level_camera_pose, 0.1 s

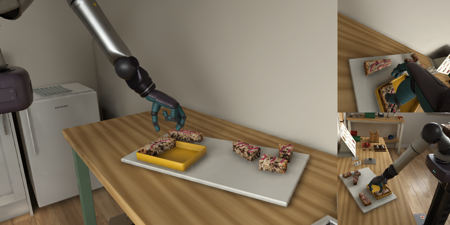R -21 301 899, 0 100 0, 100 0 8, 52, tips 15 13 125, 23 80 125, 7 80 125, -10 40 66, -22 39 59. Camera 386, -2 27 96, 100 6 0
R495575475500600500600500508052t500500500i500500500m500500500r500500500l500500500

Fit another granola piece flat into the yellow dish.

R500575481499600500592501538052
